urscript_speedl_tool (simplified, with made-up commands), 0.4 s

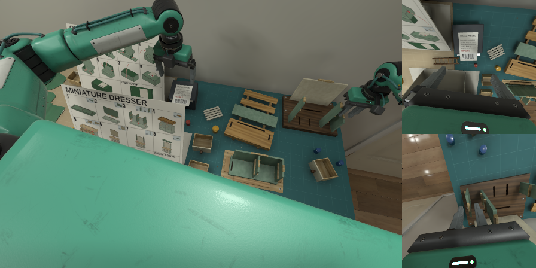R 571 607 409, 0 100 0, -98 0 21, 26. L -88 491 493, 0 100 0, 95 0 -32, 110. Base. Camera 723, 0 89 46, 100 0 0

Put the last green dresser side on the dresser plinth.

right: speedl(in_tool([0.001, 0.002, 0.047, 0.00, 0.00, 0.00]), a=5)
right: rq_move(194)
left: speedl(in_tool([0.000, 0.000, 0.000, 0.00, 0.00, 0.00]), a=5)
left: rq_move(0)
set_base([0.000, 0.000, 0.000])
